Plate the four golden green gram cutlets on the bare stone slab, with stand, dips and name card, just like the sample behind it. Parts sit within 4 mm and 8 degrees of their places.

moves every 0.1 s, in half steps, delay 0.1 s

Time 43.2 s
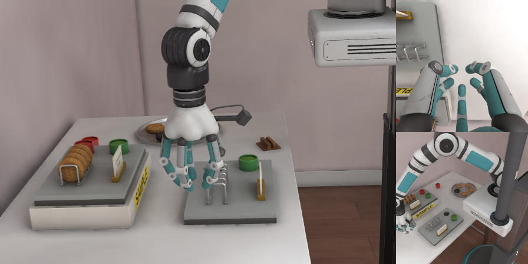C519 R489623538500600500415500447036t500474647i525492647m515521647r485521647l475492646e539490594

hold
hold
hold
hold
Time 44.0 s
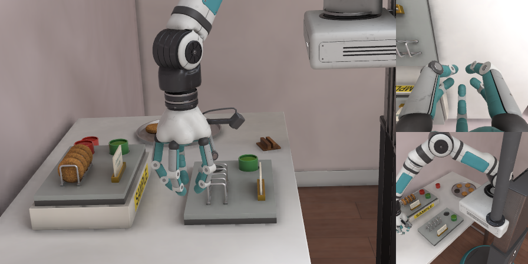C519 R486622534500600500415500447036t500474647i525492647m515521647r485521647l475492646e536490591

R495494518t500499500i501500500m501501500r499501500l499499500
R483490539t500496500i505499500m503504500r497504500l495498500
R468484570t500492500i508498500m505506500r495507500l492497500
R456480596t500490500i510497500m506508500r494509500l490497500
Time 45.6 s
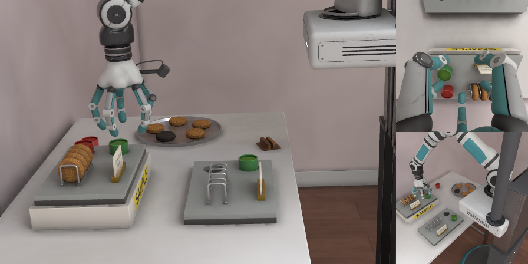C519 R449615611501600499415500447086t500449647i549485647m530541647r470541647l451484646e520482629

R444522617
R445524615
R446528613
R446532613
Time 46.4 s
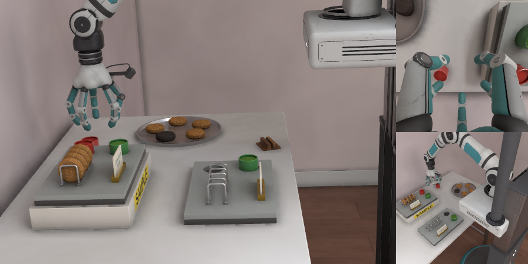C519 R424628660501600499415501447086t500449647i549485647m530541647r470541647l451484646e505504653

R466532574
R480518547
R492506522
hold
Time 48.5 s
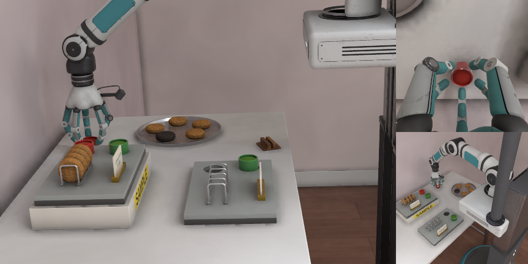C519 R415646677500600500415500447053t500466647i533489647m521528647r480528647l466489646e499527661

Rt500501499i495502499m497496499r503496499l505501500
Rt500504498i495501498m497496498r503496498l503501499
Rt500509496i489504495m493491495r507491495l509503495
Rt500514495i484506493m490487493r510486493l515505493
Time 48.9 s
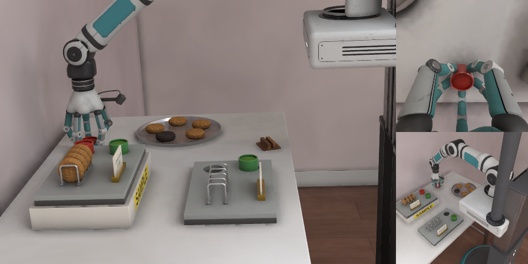C519 R415648676500600500415500447043t500470647i528491647m517524647r483524647l472491647e499529661

Rt500514494i482506491m489485492r511485492l516505492
hold
Ri483505492
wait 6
R502486501
R506470499
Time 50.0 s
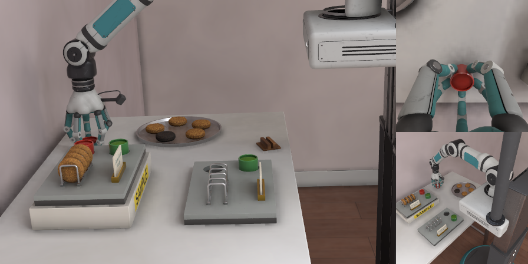C519 R415649676500600500415500447041t500472646i527492646m517523646r483523646l472491646e499529661

R516448491
R534438479
R561444462
R584456446
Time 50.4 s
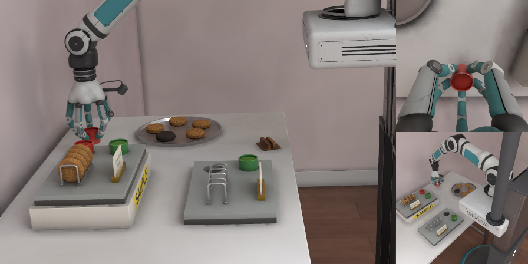C519 R418640674500600500415500447041t500472646i527492646m517523646r483523646l472491646e501517660

R598464436
R603468432
R607470430
R608470431
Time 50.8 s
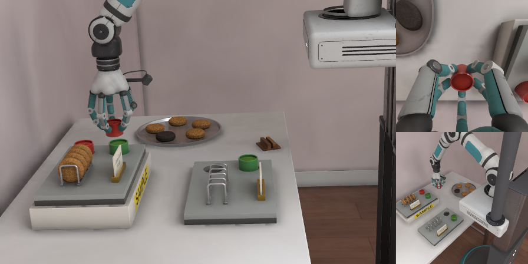C519 R438632661499600500415499447041t500472646i527492646m517523646r483523646l472491646e509496653

R608474431
R607480430
R607494430
R607508430
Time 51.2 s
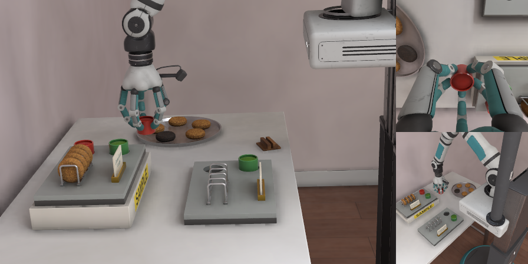C519 R460627646499600500415499447041t500472646i527492646m517523646r483523646l472491646e520481645

R605520432
R605528432
R603530435
R595526439
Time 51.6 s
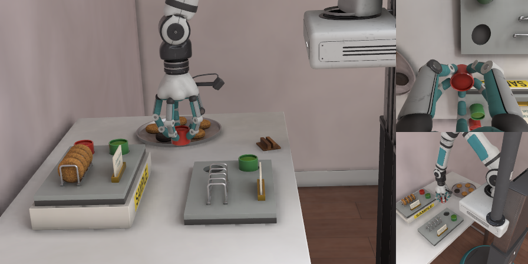C519 R483631630499600500415500447041t500472646i527492646m517523646r483523646l472491646e525475636

R573518454t500513495i483504492m491485492r512486492l516505492
R549512471
R525506488
hold
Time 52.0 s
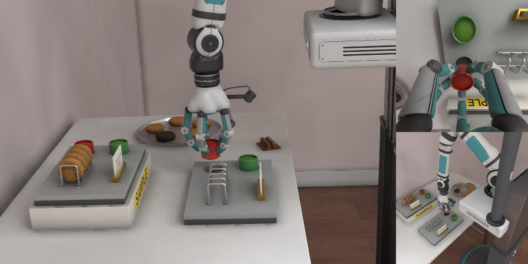C519 R499636619499600500415500447041t500472647i527491646m517523646r483523646l473491646e527475628

hold
hold
hold
R502506501
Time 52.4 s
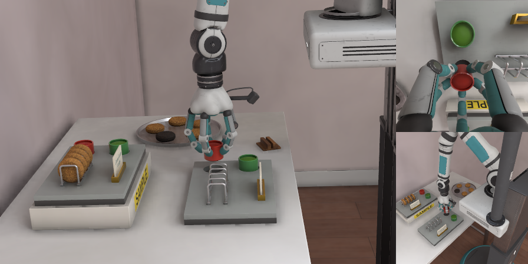C519 R500636619500600500415500447041t500472647i527491646m517523646r483523646l473491646e527475628

R501516498
R499524497
R498528499
R502528501
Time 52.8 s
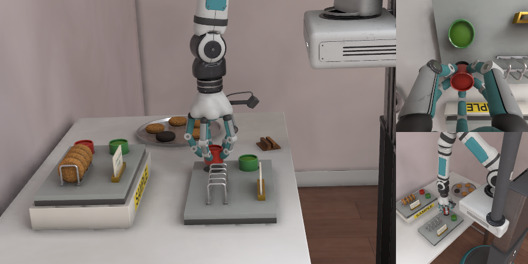C519 R499639618500600500415500447041t500472647i527491646m517523646r483523646l473491646e525478626

R502522501
R502516501
R503510502
R502504501
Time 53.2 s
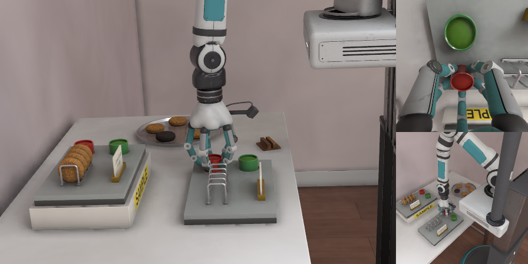C519 R499645618500600500415500447041t500472647i527491646m517523646r483523646l473491646e521483625

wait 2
Rt500507498i491503497m495493497r505492497l508502497
Rt500499500i499500500m500499500r500499500l501500500
Ri501500500m500501500r500501500l499500500
Rm500501500r500501500
Rt500500499i500500499m500501499l500500499
R502500504t500499500i501500500m501501500r499501500l499500500
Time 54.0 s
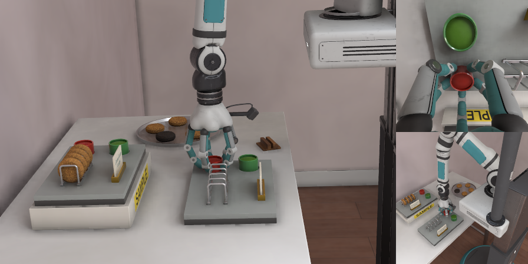C519 R499645618500600500415500447045t500470647i529491647m518524647r482525647l471491646e520483625

Rt500495500i505498500m503504500r497504500l495499500
Rt500491500i509497500m506507500r495507499l492497500
Rm504506500
Rt500496500i505499500r497504500
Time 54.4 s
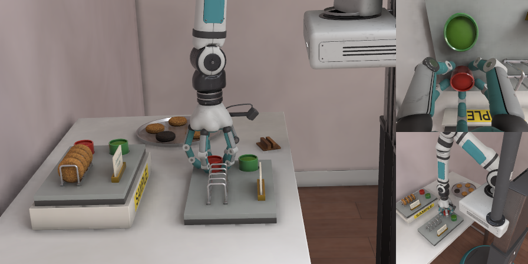C519 R499646618500600500415500447057t500463647i535489647m522529647r479529646l465489646e520483625

Ri501500500
hold
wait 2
R502486501t500497500i503499500m502503500r498502500l497499501
R502470504t500493500i507498500m504506500r496505500l494498501
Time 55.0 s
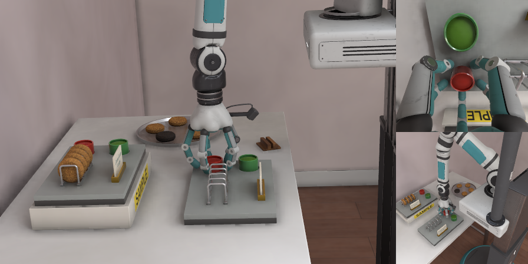C519 R499645618500600500415500447063t500461647i537488647m523532647r477532647l463488646e520483625

R501454516500508500500t500490500i510497500m506508500r494508500l491497500
R498448535500518500500t500489500i511496500m507509500r493509500l489497500
R489462568500534500500t500489500i511496500m507509500r493509500l489496500
R486480597500548500500t500489500i511496500m507509500r493510500l489496500
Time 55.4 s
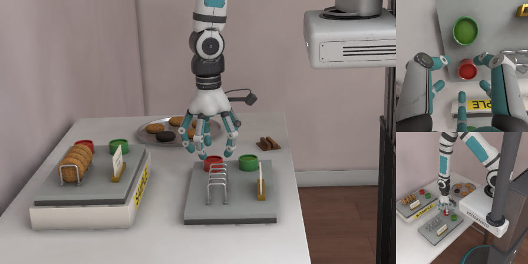C519 R498636623500600500411500455085t500449647i548485647m530540647r471540647l453485647e526477629

R484496615500558500500t500489500i511496500m507510500r493510500l489496500
R482504621500562500500t500489500i511496500m507510500r493510500l489496500
R482508624501564498500t500490500i511497500m506509500r493509500l489497500
R484508625503564499500
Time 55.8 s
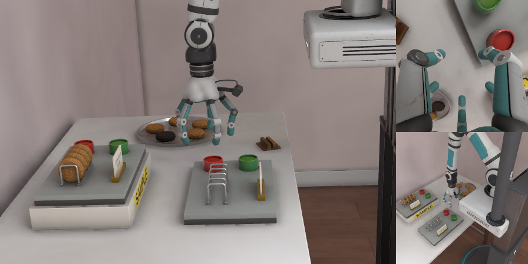C519 R494636648500600499400500497113t500435647i561480647m538552647r462552647l439480647e525475645

R484510625502564501500
R482510624502564501500
R483510620502562501500
R484510611502558501500
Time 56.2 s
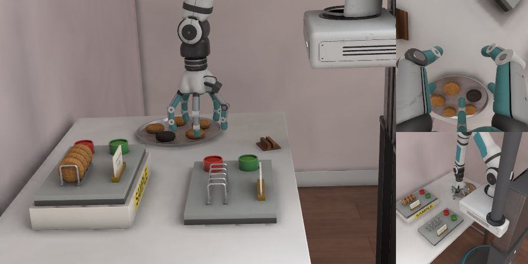C519 R490638675500600499410500544123t500431647i566479647m541556647r459556647l434479647e524479663

R489508582501544498500
R492502553501526498500
R497500525502512501500
hold
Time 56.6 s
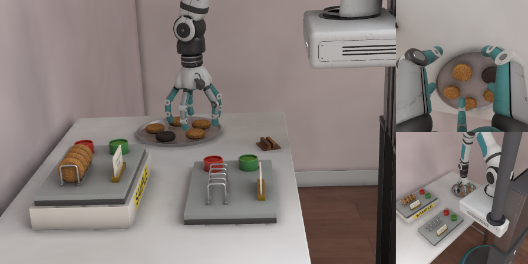C519 R488639691500600499426501567123t500431647i567479647m541556647r459556647l434479647e524483673

hold
hold
Rt500492500i507497500m493491500r496506500l510503500
Rt500490499i513496497m491487500r493511497l515505500
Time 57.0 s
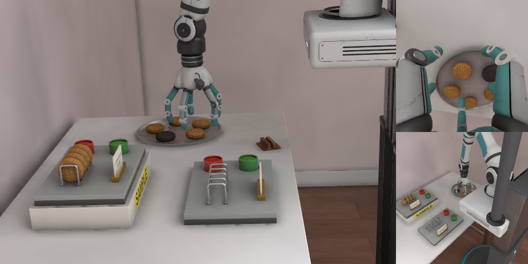C519 R488640691500600500426500568123t500430647i567479647m540556647r459557647l434479647e524483674

Rt500477493i515495496m491487500r491513496l515505500
Rt500476491i515495496m492488500r491513496l514504500
Rt500480492i515495495m494491500r491513495l511503500
Rt500488495i515495494r491512494
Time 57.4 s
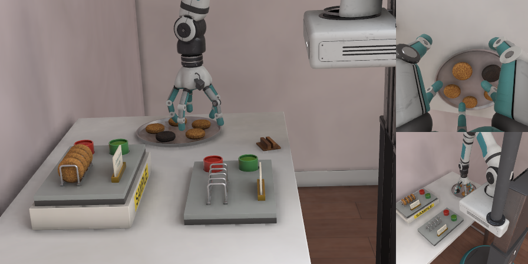C519 R488640691500600500426500567140t500405640i584473643m530541647r448572643l452484647e524483674

Rt500492497i514495493r491512493
Rt500493497i512496493r493509494
Rt500493497i509497495r495507496
Rt500493496i507498496r496505496
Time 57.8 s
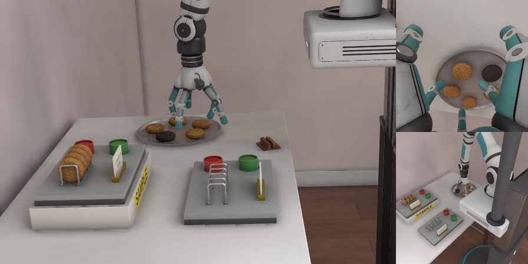C519 R488640691500600500426500567155t500393635i600467636m527537647r439585636l457486647e524483674

Rt500494496i505498497r497504497
Rt500494495i505498497r497504497
R502498501500498500500t500497498i502499499r499502499
R503502499500490500500t500498498i502500499r499502499
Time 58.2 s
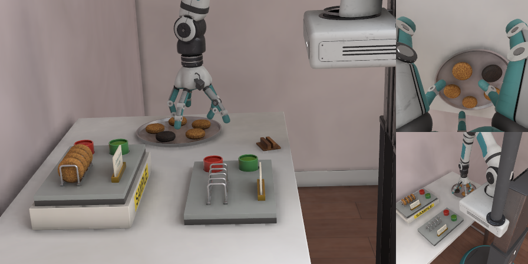C519 R488640691500600500426500567158t500385630i607465632m527537647r436589634l457486647e524483674

R504506501500480500500t500497498i502500499r499502499
R506510502500462500500
R506514502500446500500i502499499r499501499
R507520500500446500500t500499499i502499499r499501499
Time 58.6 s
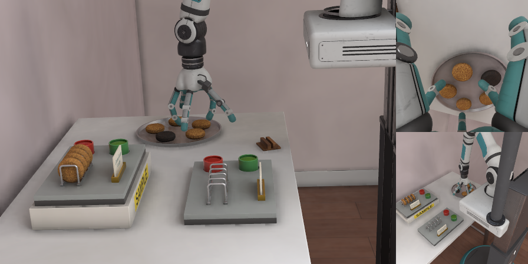C519 R489641691500600500413500550158t500382628i610465631m527537647r434591632l457486647e523484674

R507524500500454500500i502499499
R504530501500470500500
R504532501500484500500i501500499r499501499
R502526501i501500498
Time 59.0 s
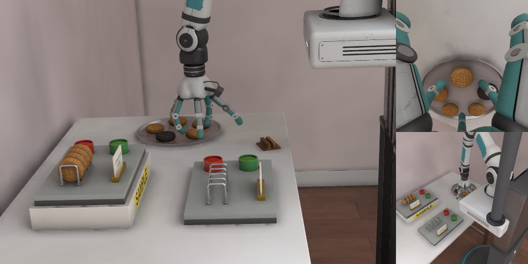C519 R489647691500600500403500523158t500381627i612464629m527537647r434591632l457486647e521488676

R502516501r499501499
R503508499i499500500
Rr499501499
hold
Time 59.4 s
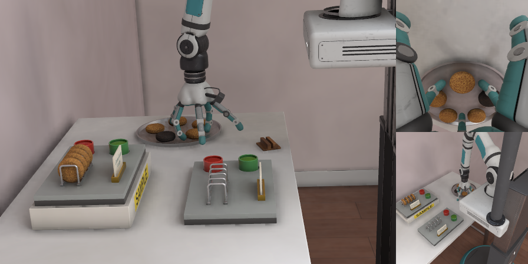C519 R490651691500600500402500521158t500381627i610464630m527536647r433592632l457486647e518492677

Rr499502499
Rm497497500l504502500
Rm498498501r499502499l503501501
Rm498498501r499502499l503501501
Rm498497501r499501499l503501501
Rm497496500l504501500
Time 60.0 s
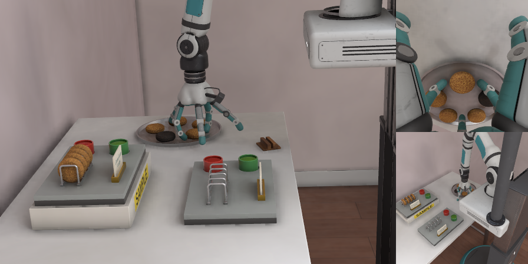C519 R490651691500600500402500521158t500381627i610464631m525534648r431595630l460487648e518492677

Rm497496499r499500499l505502499
Rm497496499r500500499l505502499
Rm497496499l505502499
Rl504501500
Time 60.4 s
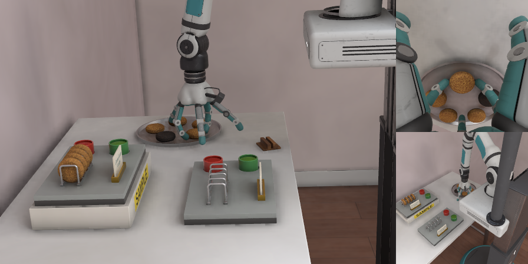C519 R490651691500600500402500521158t500381627i610464631m521530647r432593630l465489647e518492677

Rm498497500l504501500
Rr499501499l504501499
Rm497497500l505502499
Rm496496499l506503498
R502496501m495496498r499501499
R502486501l505504498
